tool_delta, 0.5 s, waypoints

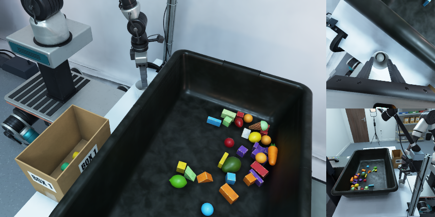R -40 720 868, 10 99 1, 7 0 -100, 51. Camera 1376, 4 72 69, 100 -6 0

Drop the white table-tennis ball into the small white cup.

R509500414500500500519
